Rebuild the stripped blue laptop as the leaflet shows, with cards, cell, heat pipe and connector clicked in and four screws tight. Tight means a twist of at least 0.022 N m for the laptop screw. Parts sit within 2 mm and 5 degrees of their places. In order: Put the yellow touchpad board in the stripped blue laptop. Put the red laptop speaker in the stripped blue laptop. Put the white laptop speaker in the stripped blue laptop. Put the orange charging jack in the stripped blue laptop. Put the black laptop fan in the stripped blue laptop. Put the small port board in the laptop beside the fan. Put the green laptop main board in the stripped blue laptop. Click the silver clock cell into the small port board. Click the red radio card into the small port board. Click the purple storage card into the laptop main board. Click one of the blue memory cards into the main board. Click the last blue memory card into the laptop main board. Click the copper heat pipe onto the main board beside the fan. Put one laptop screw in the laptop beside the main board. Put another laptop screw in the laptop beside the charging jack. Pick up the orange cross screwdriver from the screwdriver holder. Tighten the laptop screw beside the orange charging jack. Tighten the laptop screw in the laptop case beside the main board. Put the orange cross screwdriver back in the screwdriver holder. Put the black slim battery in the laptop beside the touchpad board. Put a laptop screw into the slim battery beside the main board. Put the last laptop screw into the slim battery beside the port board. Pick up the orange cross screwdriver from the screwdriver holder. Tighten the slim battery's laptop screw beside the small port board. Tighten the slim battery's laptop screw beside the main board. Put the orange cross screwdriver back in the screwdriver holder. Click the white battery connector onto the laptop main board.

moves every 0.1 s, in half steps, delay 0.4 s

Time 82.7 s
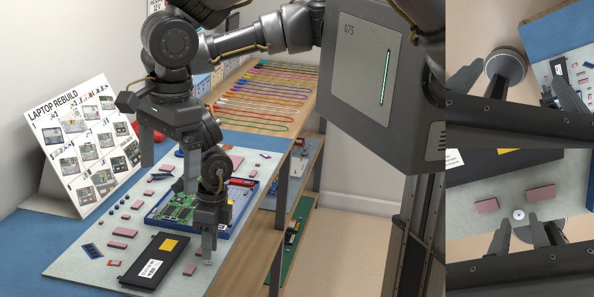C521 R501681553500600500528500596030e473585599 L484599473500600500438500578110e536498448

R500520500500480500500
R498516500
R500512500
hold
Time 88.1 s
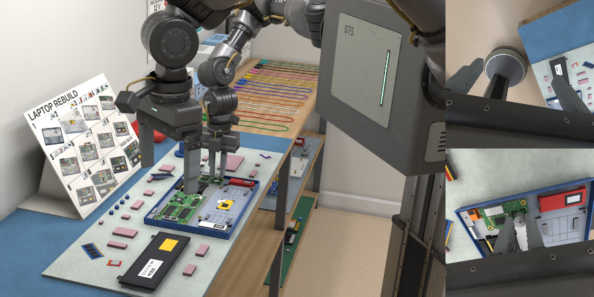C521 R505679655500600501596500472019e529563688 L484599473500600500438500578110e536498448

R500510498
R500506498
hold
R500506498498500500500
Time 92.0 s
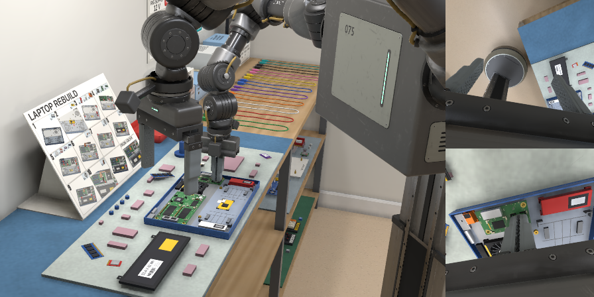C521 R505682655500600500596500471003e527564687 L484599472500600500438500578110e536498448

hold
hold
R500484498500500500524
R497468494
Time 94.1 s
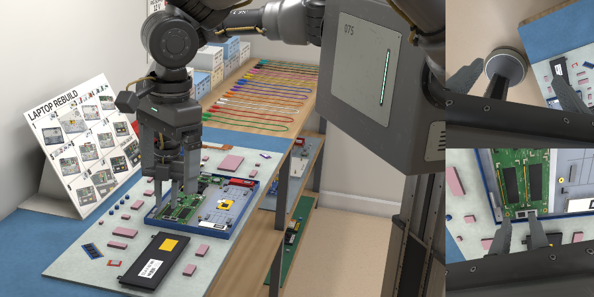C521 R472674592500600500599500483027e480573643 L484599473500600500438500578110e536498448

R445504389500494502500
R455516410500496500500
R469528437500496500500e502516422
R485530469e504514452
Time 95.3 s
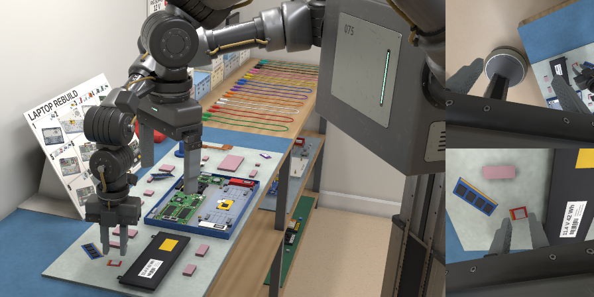C521 R450680548500600500600500491027e471579595 L484599473500600500438500578110e536498448

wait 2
R502504500
R502508500
R502514500
R500518500
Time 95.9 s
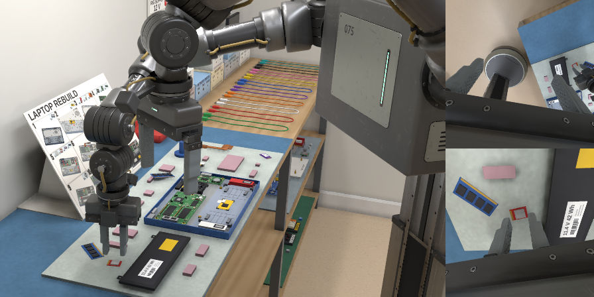C521 R449680548500600500600500491027e471579595 L484599473500600500438500578110e536498448

R502522502
R500522502500500502500
R500516500
R500510500
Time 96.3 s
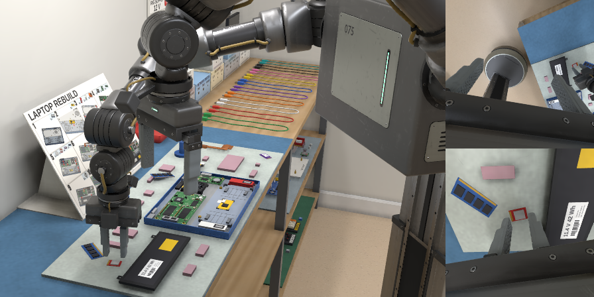C521 R450682548500600500600500491027e471580595 L484599472500600500438500578110e536498448

hold
hold
R500500500
R500500500500500500473
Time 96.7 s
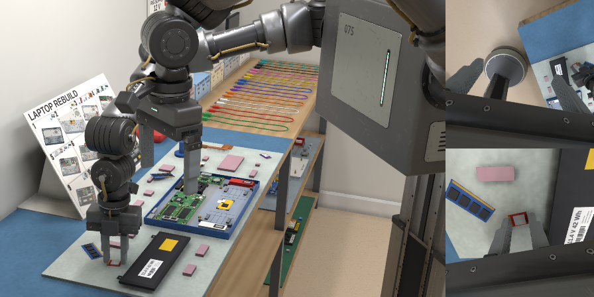C521 R450686548500600500600500491027e472582594 L484599472500600500438500578110e536498448

hold
hold
hold
hold
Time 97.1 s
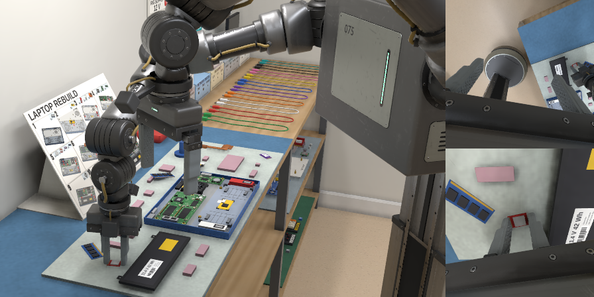C521 R450686548500600500600500491027e472583594 L484599473500600500438500578110e536498448

hold
R500484500
R502468502
R507448515500502500500
R515440531
R525452560500504500500
R537476589500504498500e502474598
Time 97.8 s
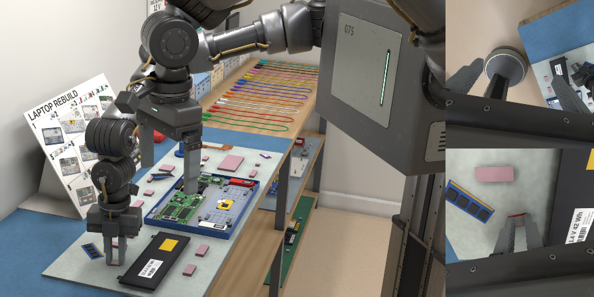C521 R450686548500600500600500491017e472582594 L484599472500600500438500578110e536498448

R547494610500506498500
R550498619500506498500
R552500623500506500500
R552500625500506500500
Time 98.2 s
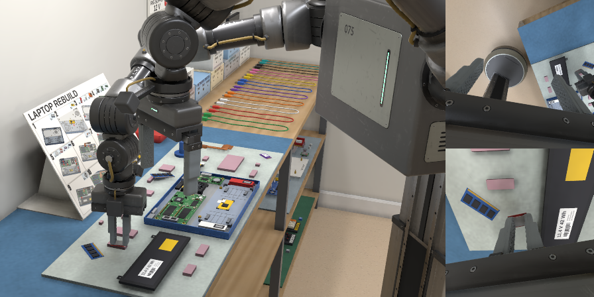C521 R452675554499600500599501490017e470576605 L484599472500600500438500578110e536498448

R554502623500506500500
R554502623500506498500
R554500623500506498500e563486612
R550500621500506500500e570482606
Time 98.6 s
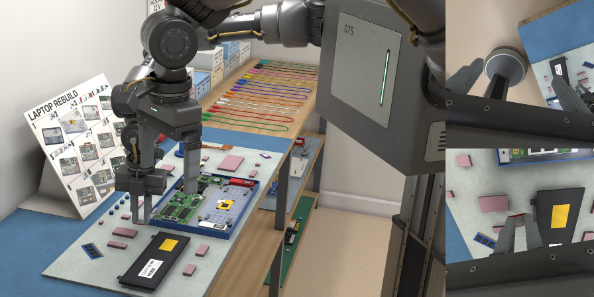C521 R462674577499600500599501486017e474574628 L484599473500600500438500578110e536498448

R552500623500506500500e580480605
R552500625500506500500
R552500623500506500500
R554500623500506500500
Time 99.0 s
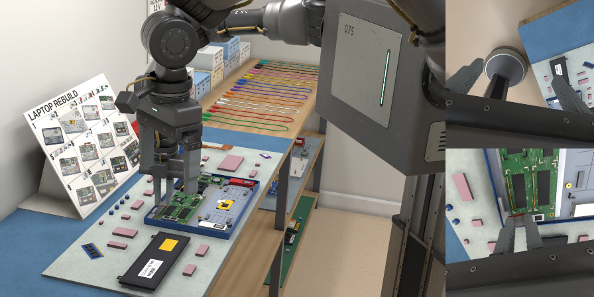C521 R473675602500600500598500482017e485572652 L484599473500600500438500578110e536498448

R554500623500508500500
R550502619
R544510604502506500500
R535518583
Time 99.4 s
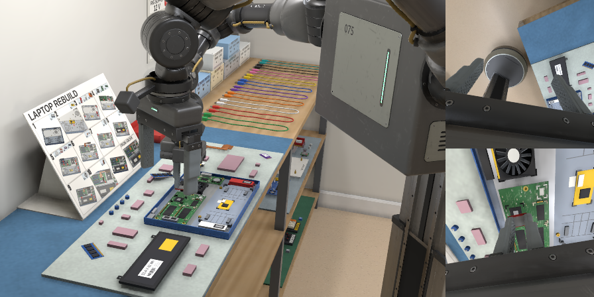C521 R483675626499600499597500478017e503568672 L484599473500600500438500578110e536498448

R522520552500504500500
R510518527
R501512508
hold
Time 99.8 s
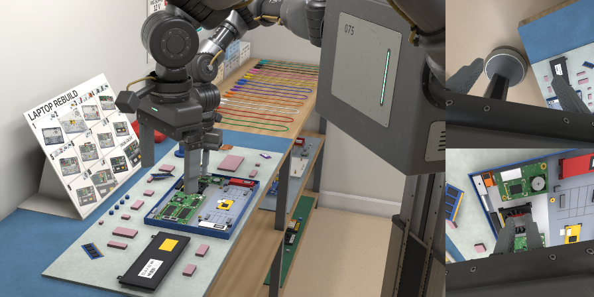C521 R493675650499600500596501474017e523564685 L484599473500600500438500578110e536498448

hold
hold
hold
hold
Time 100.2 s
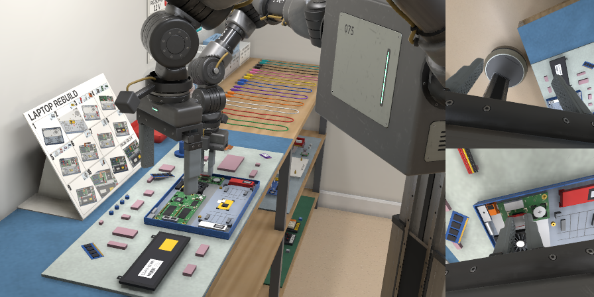C521 R496679657499600500596500472017e526564687 L484599473500600500438500578110e536498448

R500504498
R500508498
R500512500
R500512500
R500512500
R500512500
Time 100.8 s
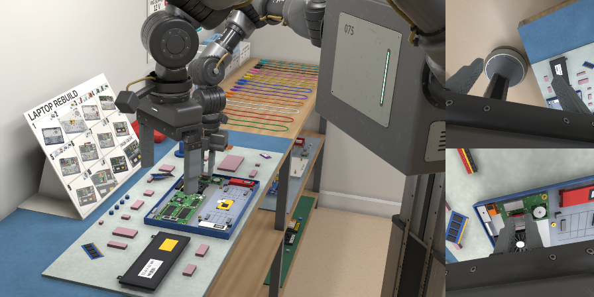C521 R496679657499600500596501472017e526564687 L484599473500600500438500578110e536498448

R500508500
R500506498
hold
hold
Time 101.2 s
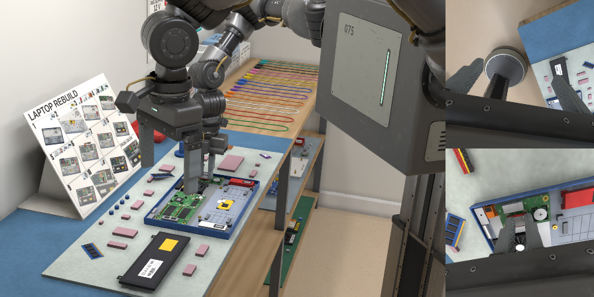C521 R496682657499600500596500472017e525565686 L484599473500600500438500578110e536498448

R500504500
R500502500
hold
hold
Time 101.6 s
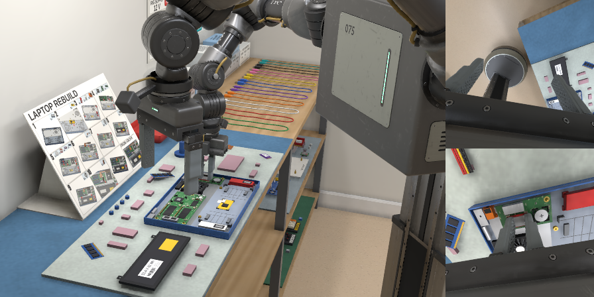C521 R496683657499600500596501472017e524565686 L484599472500600500438500578110e536498448

R500500500
R500500500500500500514
R500500500500500500508
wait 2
R500500498
hold
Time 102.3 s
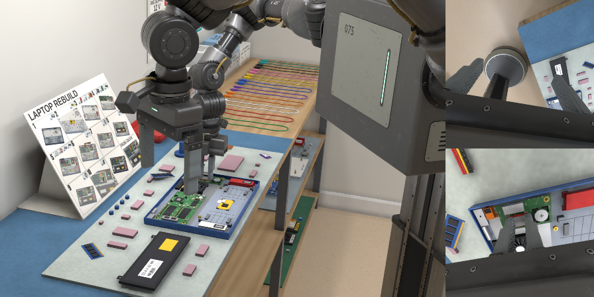C521 R496683657500600500596500472017e524565686 L484599473500600500438500578110e536498448

hold
hold
R500496500
R500492500
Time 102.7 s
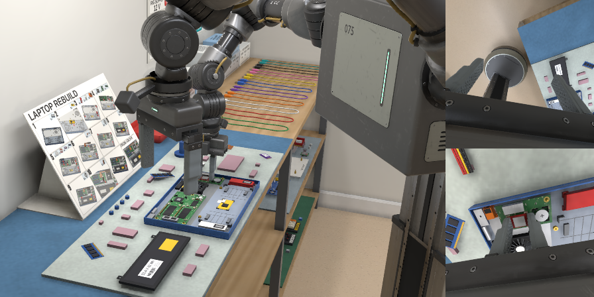C521 R496683657500600500596500472025e524565686 L484599473500600500438500578110e536498448

R500490500
R500490500
hold
hold
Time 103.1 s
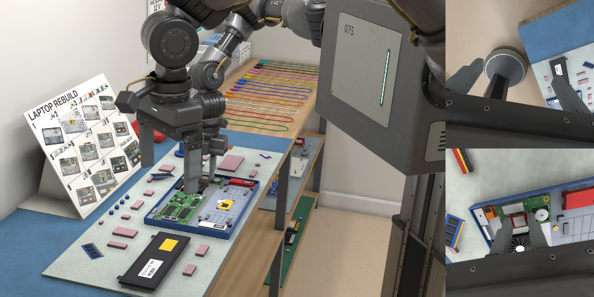C521 R496682657500600500596500472025e524565686 L484599473500600500438500578110e536498448

hold
R500500500500500500482
hold
hold
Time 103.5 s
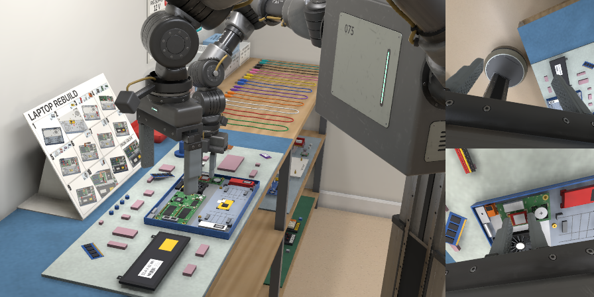C521 R496681657500600500596500472025e525564686 L484599473500600500438500578110e536498448

hold
hold
hold
R500502500
R500506500
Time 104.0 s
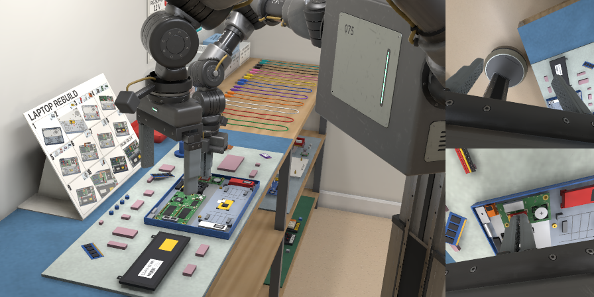C521 R496681657500600500596500472004e525564686 L484599473500600500438500578110e536498448

R500510500
R502512500
R502510500
hold
R500504500
R500502500
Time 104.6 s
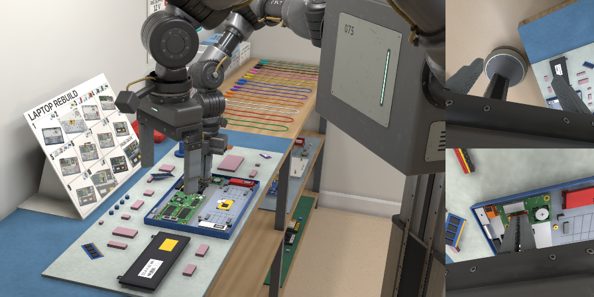C521 R496682657499600500596500472004e524565686 L484599473500600500438500578110e536498448

R500500498
hold
hold
R502486500500500500524
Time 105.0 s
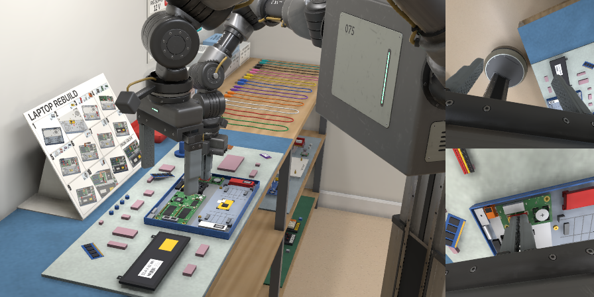C521 R496682657499600500596501472004e524565686 L484599472500600500438500578110e536498448

R504470504500498500500
R515460517500492500500
R529462535500484500500
R549474560500474500500e578474526
R566490582500466500500e590474527
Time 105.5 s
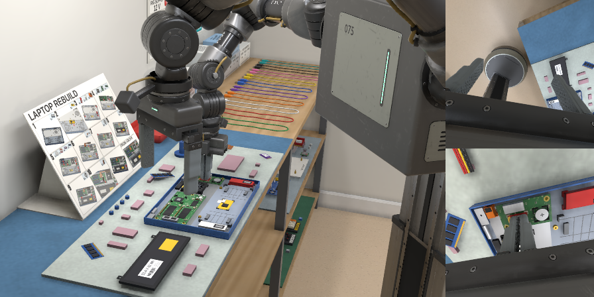C521 R496681657500600500596500472004e525565686 L484599473500600500438500578110e536498448

R578500597500460500500e594474526
R582500599500458500500e587472517
R582500601502458500500e581470513
R582498603502458500500
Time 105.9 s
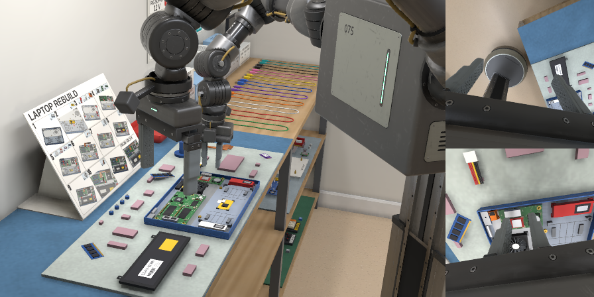C521 R501674663500600500598500482028e535560690 L484599472500600500438500578110e536498448

R580498601500458500500
R582500601500458500500
R578502597500458500500
R573506590502462500500e522494500
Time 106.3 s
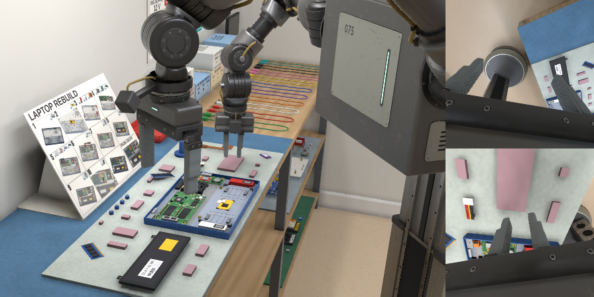C521 R518674683500600500599500510028e553555694 L484599473500600500438500578110e536498448

R556518571502470500500e508510501
R538528549502480500500
R520528526500488500500
R507520511
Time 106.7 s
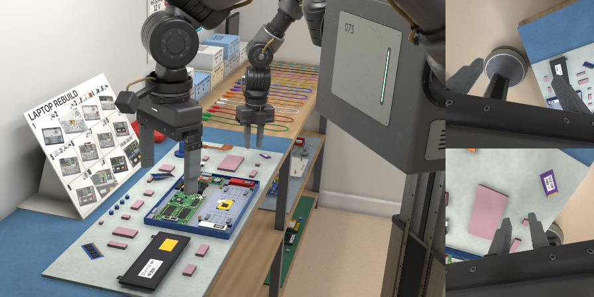C521 R534675703500600499592500538028e562550694 L484599473500600500438500578110e536497448

R500510500
hold
R500500498
hold
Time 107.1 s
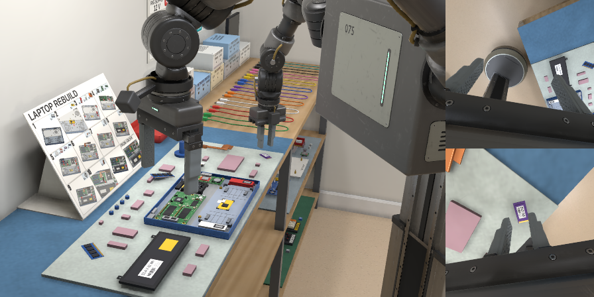C521 R542679714500600500585500553028e562552695 L484599473500600500438500578110e536498448

hold
hold
R500504500
R500506500
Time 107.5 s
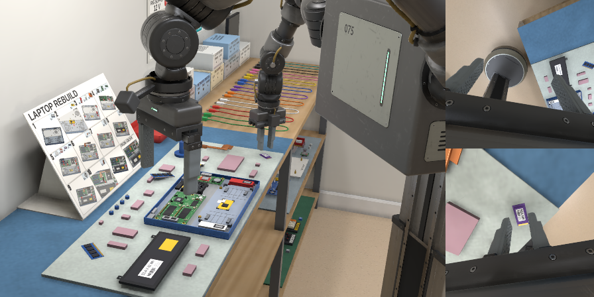C521 R542680714500600500585500553028e561553695 L484599473500600500438500578110e536498448

R502512500
R502516504502500500500
R493510513506500500500e450498496 Le500500502
R491506513e412492491 Le500500504
R502516494498500500500e397504485 Le500500502
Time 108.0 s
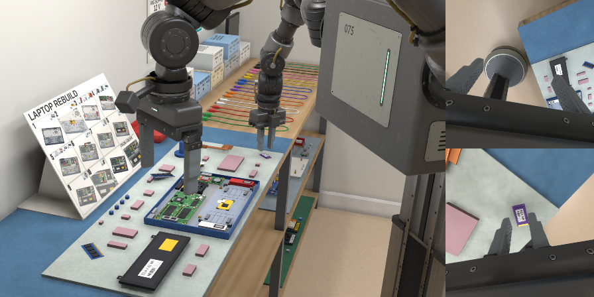C521 R542681714500600500585500553028e561554695 L484599473500600500438500578110e536498448

R507522485e431518486
R507518489e462518493
R502506498500500500500
hold
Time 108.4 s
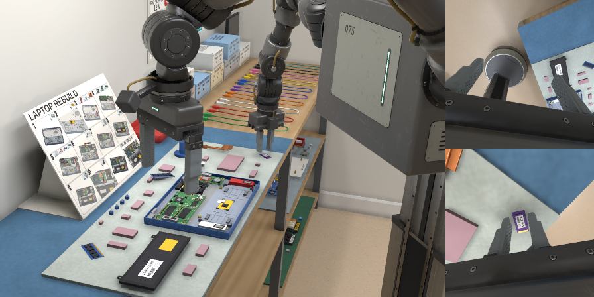C521 R541683716500600502585499553028e551554694 L485599473500600499438500578110e536498448

hold
R500500500500500500472
hold
hold
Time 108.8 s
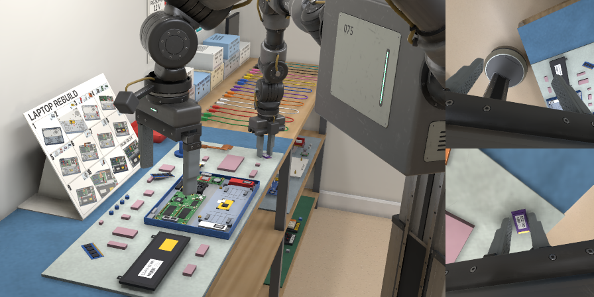C521 R542687714500600501585500553028e542557692 L484599473500600500438500578110e536498448

hold
hold
hold
hold
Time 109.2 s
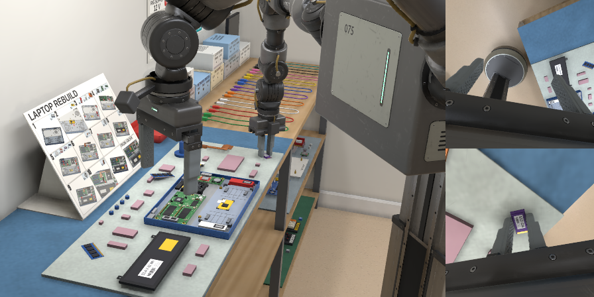C521 R543687714500600500585500553021e542557692 L484599473500600500438500578110e536498448

R500498498500500500515
R500498498500500500507
hold
hold
hold
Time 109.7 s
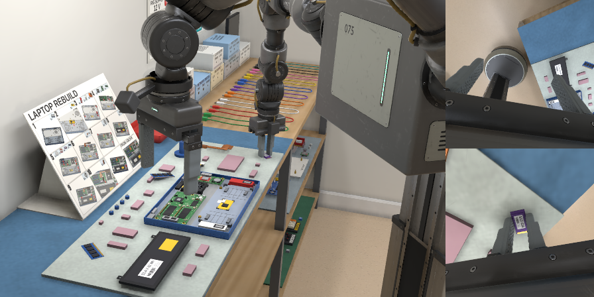C521 R543687714500600500585500553021e542557692 L484599473500600500438500578110e536498448

R500500500
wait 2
R502494500
R502488500
R502480500e510482501
R500474500e510474501
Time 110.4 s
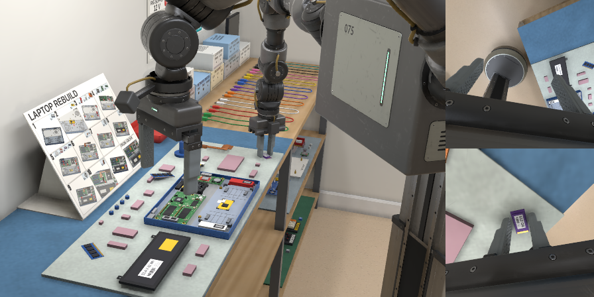C521 R543686714500600500585500553028e542557692 L484599473500600500438500578110e536498448

R500470500
R498474498
R500488500
R500502500
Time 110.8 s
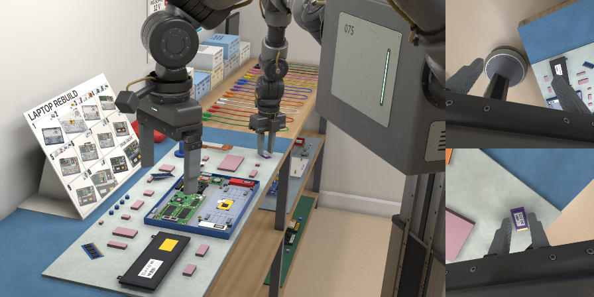C521 R543684714500600500585500553028e543555693 L484599473500600500438500578110e536498448

R500506500
R500504500
hold
hold
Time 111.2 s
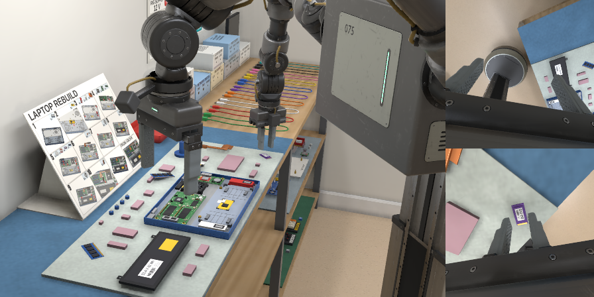C521 R543680714500600500585500553028e546550693 L484599472500600500438500578110e536498448

hold
R500504498e486504497
R500510498
R500520500
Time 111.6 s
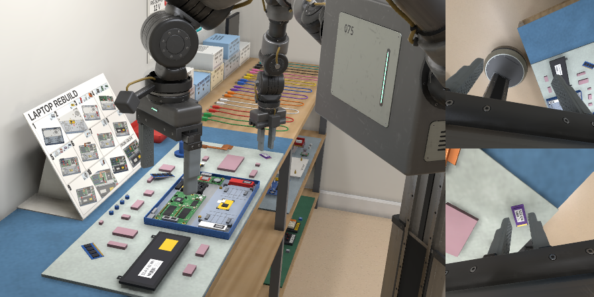C521 R543681714500600500585500553028e545551693 L484599473500600500438500578110e536498448

R498524500
R500522498
R502516498
hold
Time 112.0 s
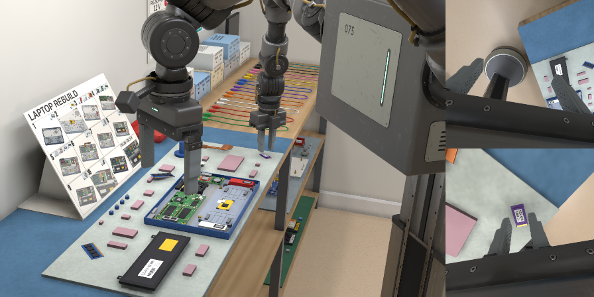C521 R543682714500600500585500553028e543552692 L484599473500600500438500578110e536498448

hold
R500500500
R500500500500500500472
hold
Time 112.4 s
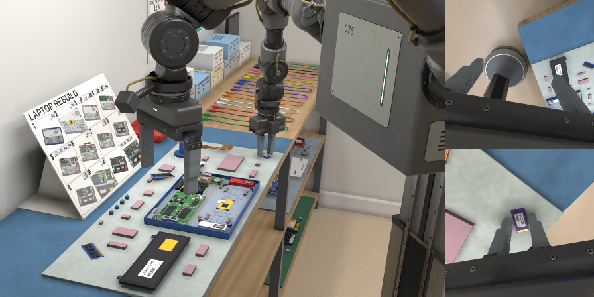C521 R543686714500600500585500553028e540556692 L484599473500600500438500578110e536498448

hold
hold
hold
hold
hold
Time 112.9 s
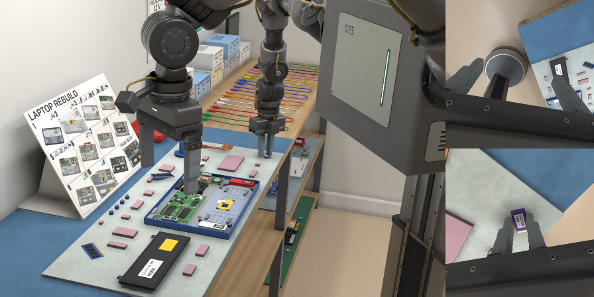C521 R543686714500600500585500553017e540557692 L484599473500600500438500578110e536498448

hold
R500484500e500484500 Le500500502
R500466498e508464501
R493444485500490500500e520440502
R481438464498478502500e524432500
R467454435500456500500
R451476410500440500500
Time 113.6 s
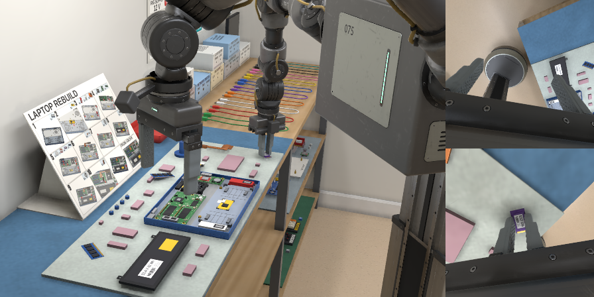C521 R542685714500600500585500553017e540556692 L484599473500600500438500578110e536498448

R439494391500426500500
R435500384498420500500
R434502380498418498500
R436500380500418498500
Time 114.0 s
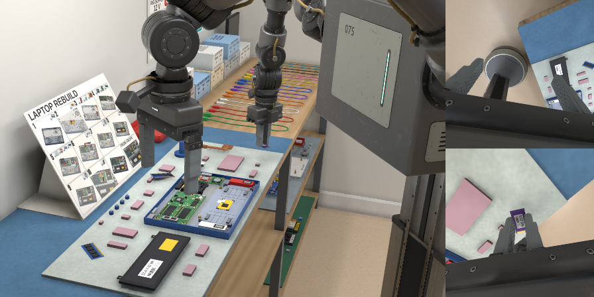C521 R538675705499600501572500569017e544544692 L485599473500600500438500578110e536498448

R434500378500416500500
R434500378500416500500
R436500378500418500500
R434500378500418500500
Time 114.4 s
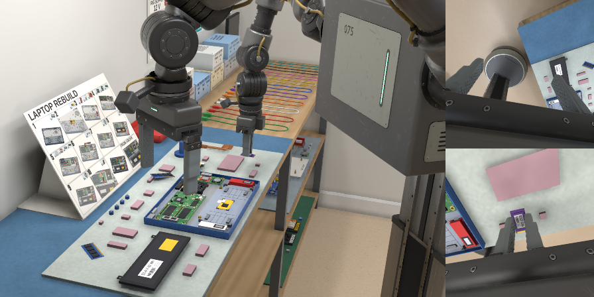C521 R525674682500600500525500597017e541543691 L484599473500600500438500578110e536498448

R436500380500420500500
R434500378500418500500
R434500378500418500500
R436502380500420500500e413586439
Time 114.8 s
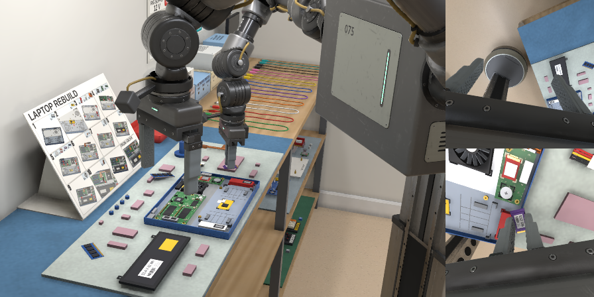C521 R512674658500600500468500595017e534553690 L484599473500600500438500578110e536498448

R442510397502430500500
R451516414502440500500
R472522446502462500500
R486520473500480500500
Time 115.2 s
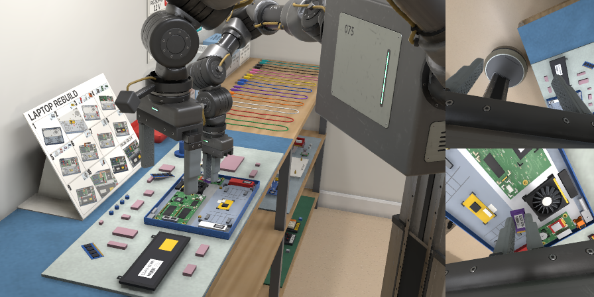C521 R499674634499600499422500562017e522572684 L484599473500600500438500578110e536498448

R497514492
hold
hold
hold
